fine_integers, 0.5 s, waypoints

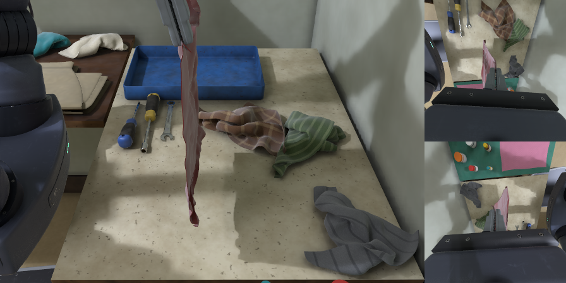R 418 -208 406, 24 -2 -97, -96 12 -24, 2. L 445 33 406, 25 -3 -97, 96 -12 25, 2. Base. Camera 398 -712 611, 9 80 -59, 99 -11 0
41807,-20795,40639,-19684,22184,-2652,210,44487,3317,40622,22059,19519,2486,238,0,0,0

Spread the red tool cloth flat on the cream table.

41836,-20799,40630,-19677,22178,-2661,294,44501,3315,40620,22062,19512,2492,316,1,1,0
